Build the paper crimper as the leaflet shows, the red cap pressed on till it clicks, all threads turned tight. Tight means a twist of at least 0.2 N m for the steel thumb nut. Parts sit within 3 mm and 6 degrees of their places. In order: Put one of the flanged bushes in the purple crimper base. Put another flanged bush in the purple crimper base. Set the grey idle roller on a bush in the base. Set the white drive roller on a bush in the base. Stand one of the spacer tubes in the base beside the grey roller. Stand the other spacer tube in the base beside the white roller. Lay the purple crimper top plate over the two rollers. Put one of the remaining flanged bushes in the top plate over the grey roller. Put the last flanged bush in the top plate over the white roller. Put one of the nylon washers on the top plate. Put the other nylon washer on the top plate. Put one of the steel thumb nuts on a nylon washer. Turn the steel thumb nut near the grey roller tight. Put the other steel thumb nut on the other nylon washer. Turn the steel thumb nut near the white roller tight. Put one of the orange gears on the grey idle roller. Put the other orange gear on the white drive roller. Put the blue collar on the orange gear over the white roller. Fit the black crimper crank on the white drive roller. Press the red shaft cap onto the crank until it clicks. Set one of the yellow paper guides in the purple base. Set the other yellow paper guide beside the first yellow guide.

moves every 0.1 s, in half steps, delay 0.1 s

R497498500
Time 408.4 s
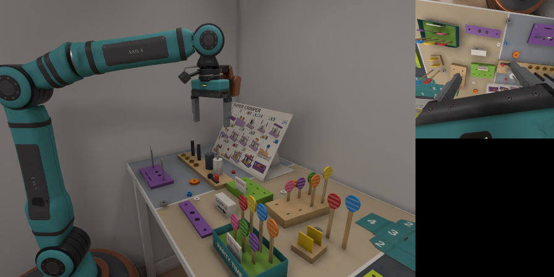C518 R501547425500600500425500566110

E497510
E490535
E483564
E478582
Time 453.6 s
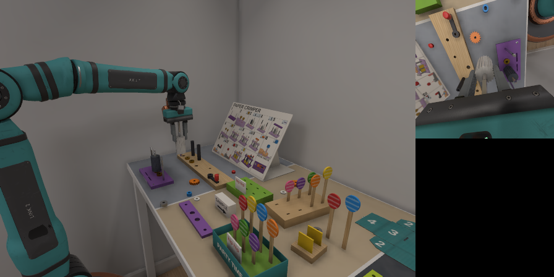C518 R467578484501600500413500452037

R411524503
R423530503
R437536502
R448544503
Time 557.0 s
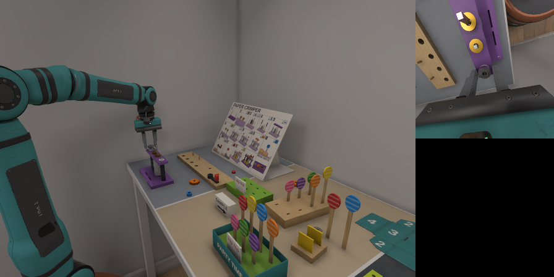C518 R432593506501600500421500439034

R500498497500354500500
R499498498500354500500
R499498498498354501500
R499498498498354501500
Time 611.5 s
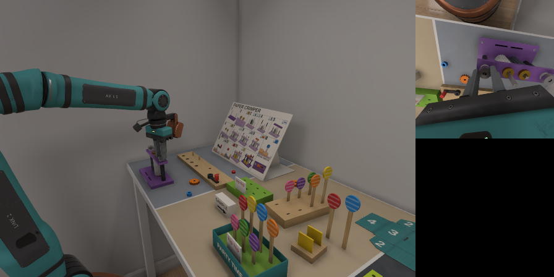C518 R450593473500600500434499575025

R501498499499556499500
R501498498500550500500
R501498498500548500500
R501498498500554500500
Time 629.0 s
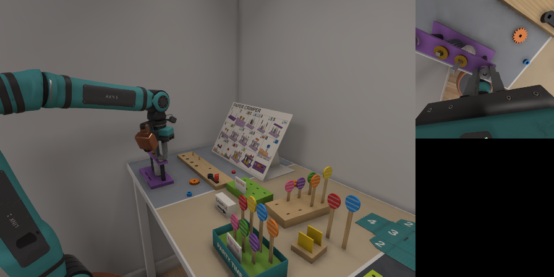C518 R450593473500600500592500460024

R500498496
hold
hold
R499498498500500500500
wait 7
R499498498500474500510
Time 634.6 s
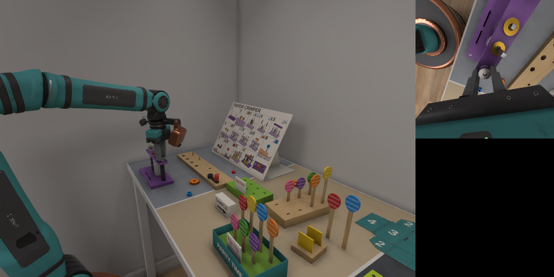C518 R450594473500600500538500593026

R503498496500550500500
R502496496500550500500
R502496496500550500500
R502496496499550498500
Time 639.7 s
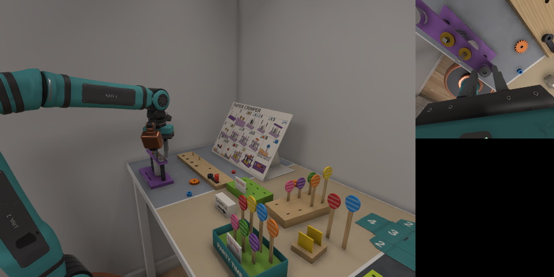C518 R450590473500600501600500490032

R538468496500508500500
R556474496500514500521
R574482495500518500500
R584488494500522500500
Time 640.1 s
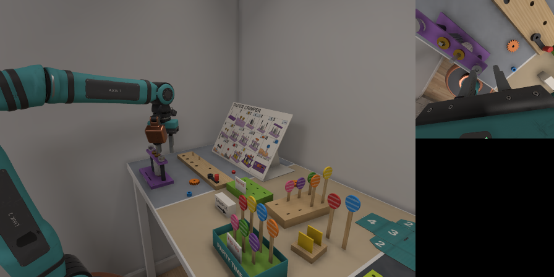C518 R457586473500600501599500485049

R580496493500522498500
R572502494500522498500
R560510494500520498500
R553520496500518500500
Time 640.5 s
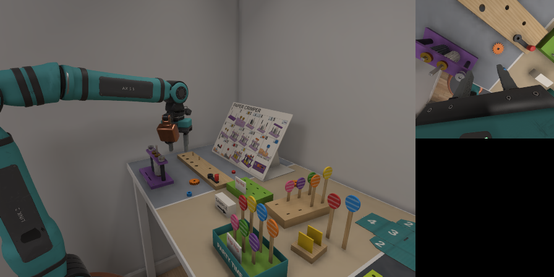C518 R471586472500600501596500471053

R545528497500516500500
R539536496500516500500
R533546497499518498500
R529554498499518498500
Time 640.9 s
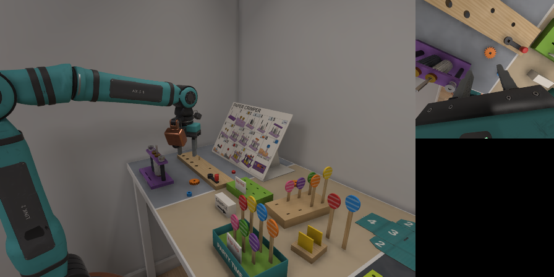C518 R478592472500600501593500463053

R523562497500516500500
R518568496500514500500
R512574497500510500500
R506574499
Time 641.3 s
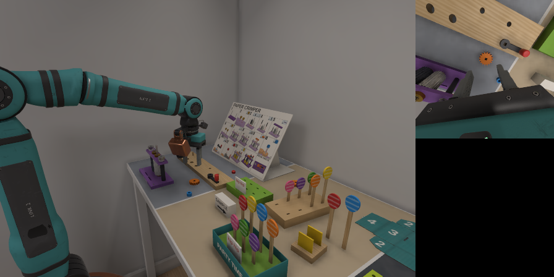C518 R482603471500600500589500455053

R504564498
R502548499
R499528498
hold
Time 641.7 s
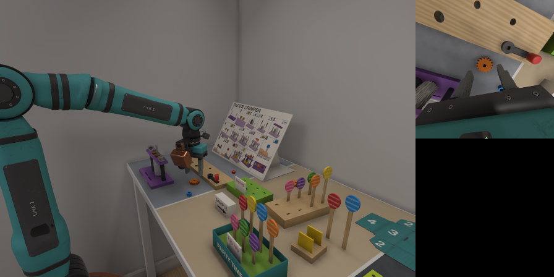C518 R483612471500600500589500454053

hold
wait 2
R500506500
R500518500
R500530500
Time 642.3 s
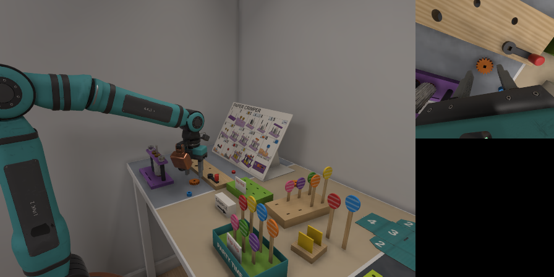C518 R482614472500600500589500454053

R499538498
R497534499
R497528499
hold
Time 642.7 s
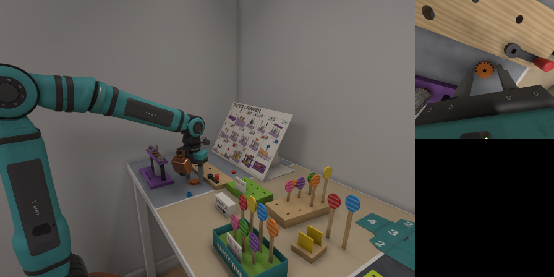C518 R483620472500600500589500454053

hold
hold
R499498498500502500474
hold
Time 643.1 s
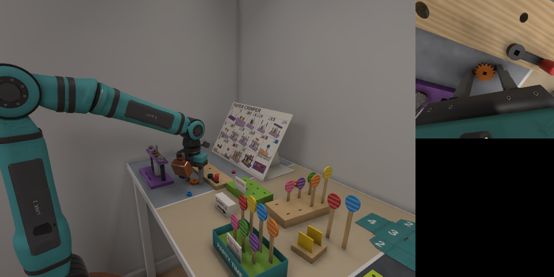C518 R482621472500600500589500454053

hold
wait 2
R500498500500500500492
hold
hold
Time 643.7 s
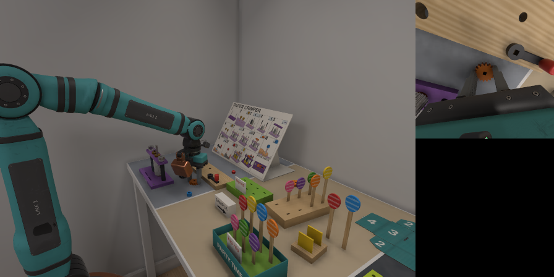C518 R483621472500600500588500453034

R497498499
hold
hold
R497498499
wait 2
R497484499
R497468499
R496440500
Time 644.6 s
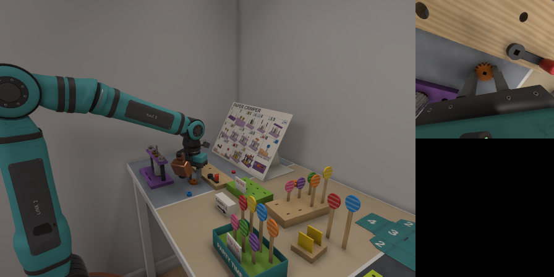C518 R482621472500600500588500453034

R496418500500498500500
R492402502500490500500
R491394505500480500500
R488396506500468500500
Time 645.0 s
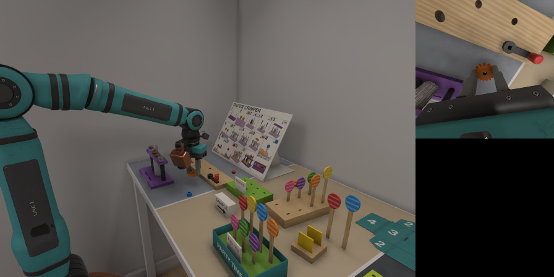C518 R482607472500600500590500456034

R484404508500460500500
R480414508500456500500
R476422510500454500500
R472430512500452500500
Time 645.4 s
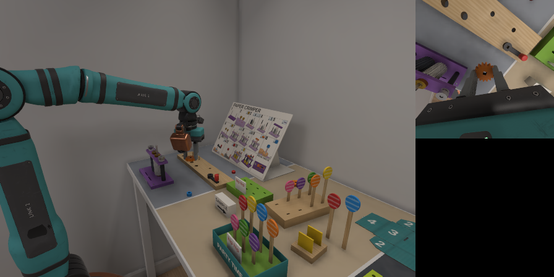C518 R479592473500600500597500476034

R470436512500452500500
R466442515500452500500
R463446516500452500500
R458454520500452500500
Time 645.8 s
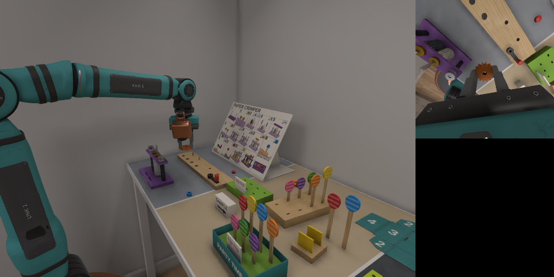C518 R475583475500600500600500500034

R454460523500454500500
R450468523500454500500
R446476525502454500500
R442484527502452501500
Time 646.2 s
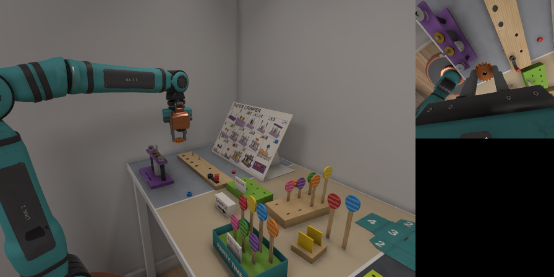C518 R467576480501600499595500530034

R441490528502452501500
R440494528500452500500
R438496528500454500500
R435500530500454500500
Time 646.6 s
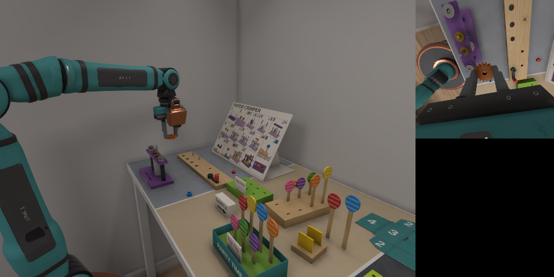C518 R457574484501600500583500555034

R432504533500452500500
R431510534502454501500
R432516535501456501500
R438524530501462501500
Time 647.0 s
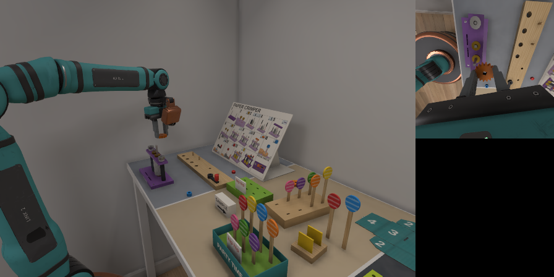C518 R447575490501600500566500575034

R449532524500468500500
R466534515
R481532508
R492520503
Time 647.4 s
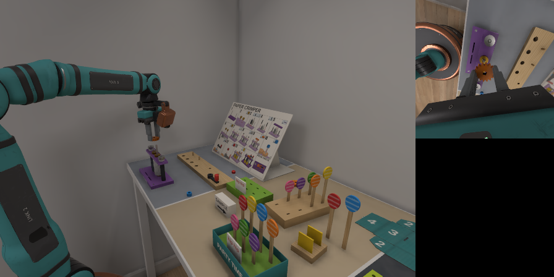C518 R439580494501600500553500585034

R497512499
hold
hold
hold
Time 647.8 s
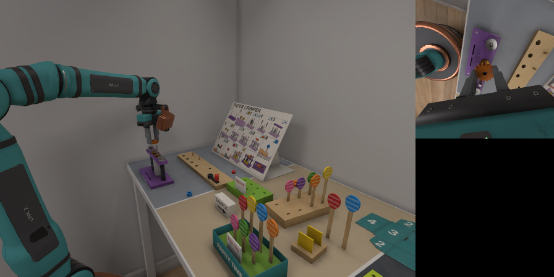C518 R438583494501600500552500585034

hold
R499498498
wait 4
R501498497
hold
hold
hold
R501508497501498502500
R501518497501496502500
R501530497501494502500
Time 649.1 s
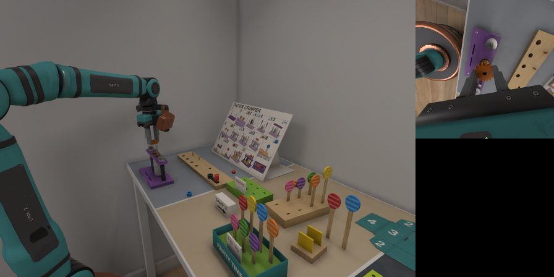C518 R438583494500600500552500585034

R499536498
R499536498500496500500
R499530498
R499524498500504500500
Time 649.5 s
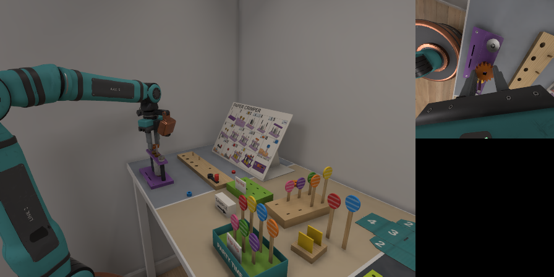C518 R439590494500600500549500587034

R499520498500508500500
R499512498500508500500
hold
R499500498
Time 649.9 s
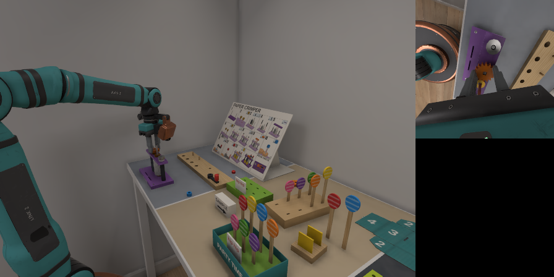C518 R439593494500600500552500585034

hold
hold
R499498498500500500510
R499498498500500500508
hold
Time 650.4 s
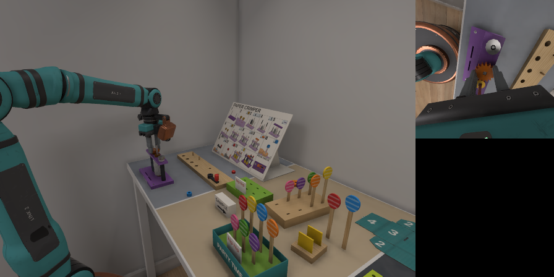C518 R439593494500600500553500585043

hold
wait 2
R499484498
R501468497
R504446495
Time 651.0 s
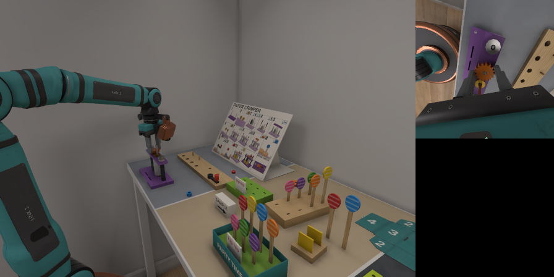C518 R439591494500600500553500585042

R514432492
R530428484500496500500
R550434474500494500511
R575446461500492500500
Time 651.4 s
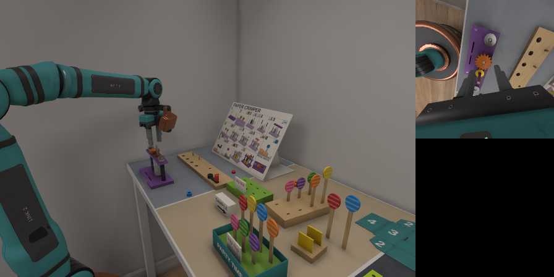C518 R443581492500600500551500586052

R595460453500490500500
R611476444500488500500
R618488440500486500500
R623494438499484498500
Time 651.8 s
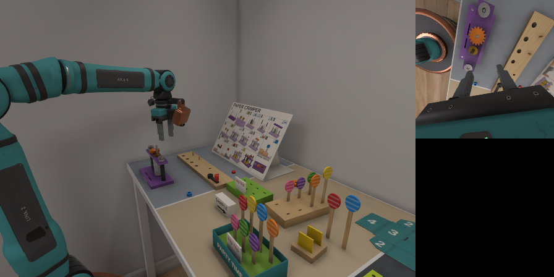C518 R460576484499600500546500589053

R624496436499484498500
R626498439499484498500
R627498440499482498500
R629500445499482498500
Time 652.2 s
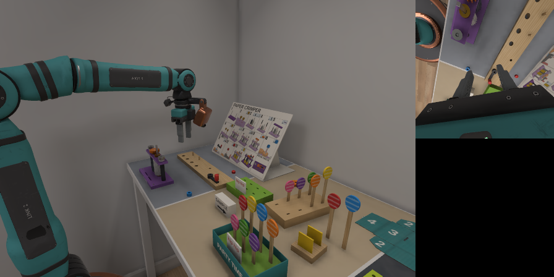C518 R478575476499600500538500592053

R631500450499482498500
R632500453499482498500
R634498458499480498500
R633498464499480498500
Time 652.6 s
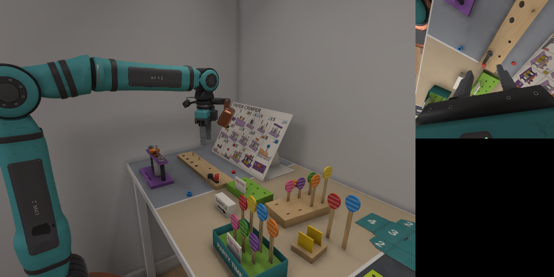C518 R502575467499600500527500596053

R634500468499480498500
R636500474500480498500
R636500478500480498500
R635498484500482498500
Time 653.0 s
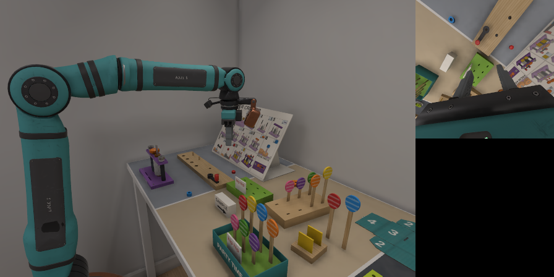C518 R525575462499600500516500599053

R636498488500482498500
R636500494500482498500
R635502497500482498500
R630508499500484498500
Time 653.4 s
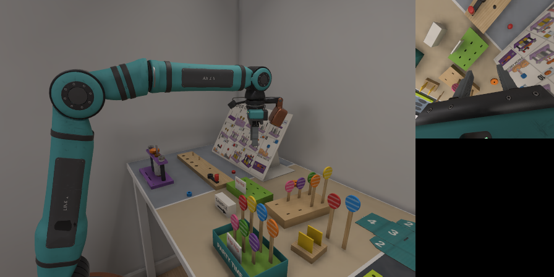C518 R545576461500600500507500600053

R622516499500484500500
R612526500500486500500
R604536499500488500500
R590548501500490498500
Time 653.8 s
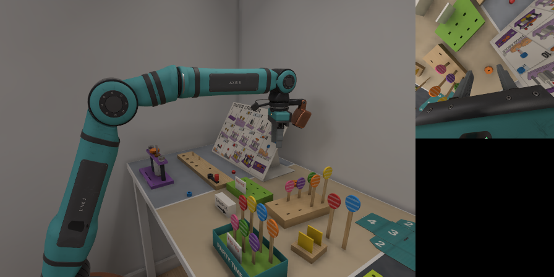C518 R565579461499600500498500600053

R578556500500490498500
R566568501500490498500
R556576499500490498500
R544588499500492500500
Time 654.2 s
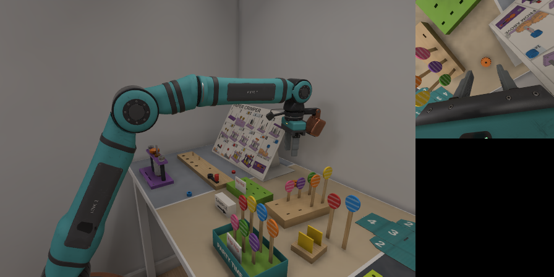C518 R578589461500600500492500600053

R534594499500494500500
R522594500500496500500
R512588501
R504570500
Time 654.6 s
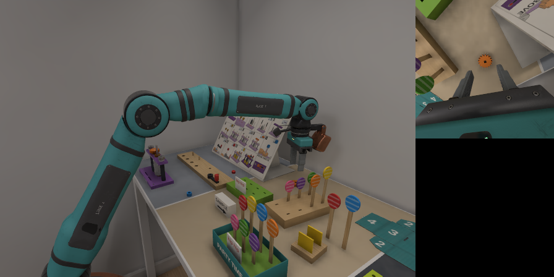C518 R585606461499600500489500599053

R500548500
R498526500500500498500
hold
hold
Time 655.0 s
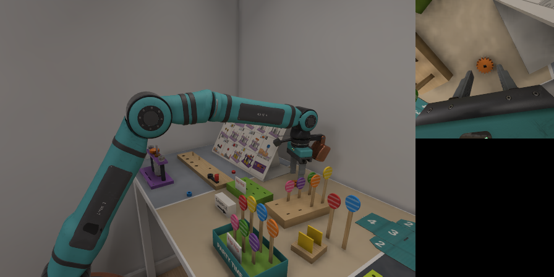C518 R585613461500600500488500599053

hold
hold
R498496500
hold
R496494502
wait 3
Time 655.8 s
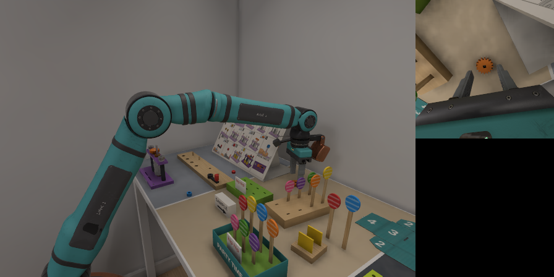C518 R585613461500600500488500599053

hold
R498506500
R498518500
R498530500
R498538498
R498534500
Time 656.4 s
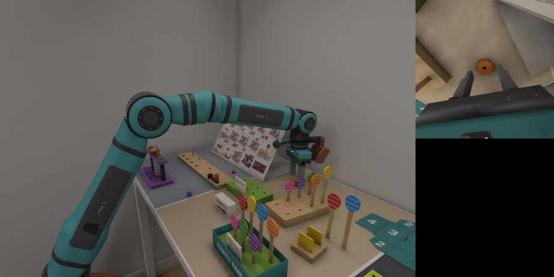C518 R585616461500600500488500599053

R498526500
hold
R498504500
hold
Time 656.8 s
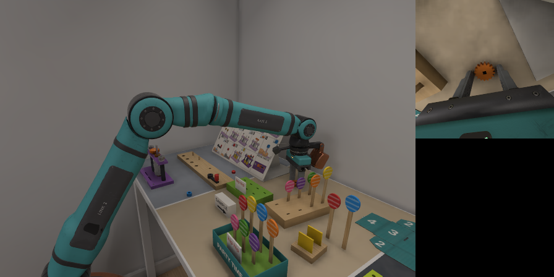C518 R585621461500600500488500599053

R498498500500500500474
hold
hold
hold
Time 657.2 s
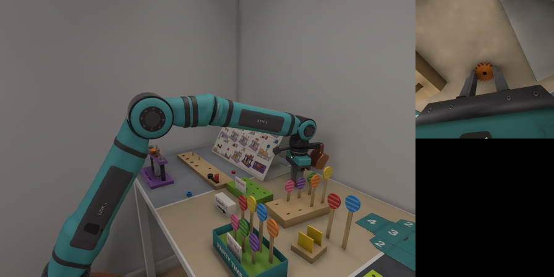C518 R585621461500600500488500599034

hold
R496496500500500500493
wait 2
R498496500
R498494500
R498484500
R498468500
R496440500
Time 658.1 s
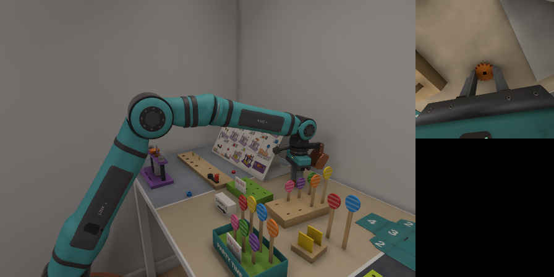C518 R585621461500600500488500599034

R494416499
R490392499500496500500
R484376498500490500500
R476370499500482500500
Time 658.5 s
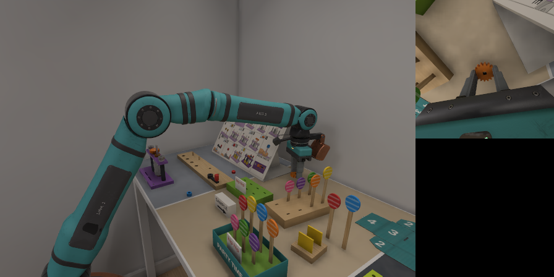C518 R584607461500600500487500599034

R468370498500476500500
R460378497500472500500
R454386497500470500500
R445400497500468500500
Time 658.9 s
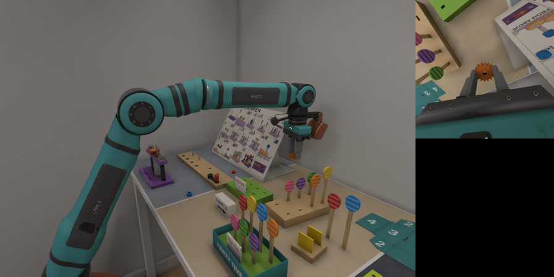C518 R579586461500600500474500597034

R439412495500468500500
R430424495500468500500
R421436492500468500500
R413446494500466500500
